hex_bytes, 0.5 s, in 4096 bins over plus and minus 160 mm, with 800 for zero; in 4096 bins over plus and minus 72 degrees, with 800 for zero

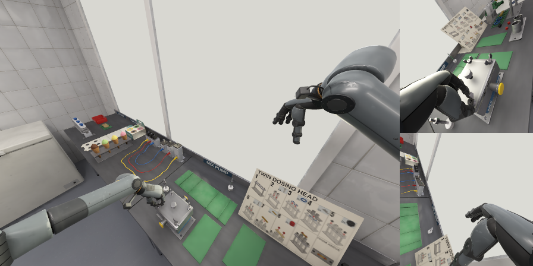R 292 237 381, 0 100 0, 4 0 100, 96, tips 17 -13 122, 29 106 123, 6 107 125, -18 107 121. L -223 699 384, -2 100 -1, -95 -2 -30, 7, tips 17 -30 124, 25 -63 125, 6 -44 75, -13 -40 67. Base. Camera 835, 0 55 84, 100 0 0

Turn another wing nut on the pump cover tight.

8008008008008008000008008008008008008008008008008008008008187E17FC80E7F3BFFF1F8008008007FD811802800800800800800800800800800
